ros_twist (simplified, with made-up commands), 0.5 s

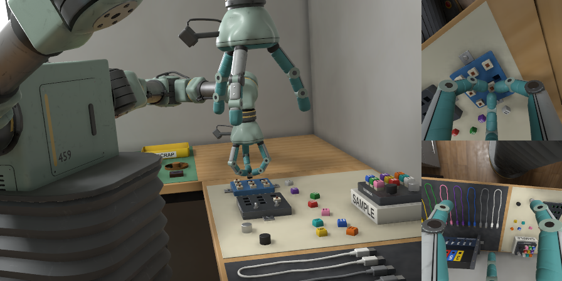R 452 -17 286, 0 0 -100, 0 100 0, 142, tips 0 -82 147, 71 41 147, -71 41 147. L 273 501 37, 0 0 -100, -42 91 0, 13, tips 0 13 133, 14 -8 133, -13 -7 134. Base. Camera 662 -716 374, -37 91 -18, 93 36 -9

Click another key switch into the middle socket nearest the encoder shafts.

right_twist: {linear: {x: 0.001, y: 0.000, z: 0.000}, angular: {x: 0.00, y: 0.00, z: 0.00}}
right_gripper: {position: 0.142}
right_thumb: {thumb_x: 0.000, thumb_y: 0.000, thumb_z: 0.000}
right_index: {index_x: 0.000, index_y: 0.000, index_z: 0.000}
right_middle: {middle_x: 0.000, middle_y: 0.000, middle_z: 0.000}
left_twist: {linear: {x: 0.091, y: -0.188, z: 0.005}, angular: {x: 0.00, y: 0.00, z: 0.00}}
left_gripper: {position: 0.000}
left_thumb: {thumb_x: 0.000, thumb_y: 0.000, thumb_z: 0.000}
left_index: {index_x: 0.000, index_y: 0.000, index_z: 0.000}
left_middle: {middle_x: 0.000, middle_y: 0.000, middle_z: 0.000}
cmd_vel: {linear: {x: 0.000, y: 0.000}, angular: {z: 0.000}}
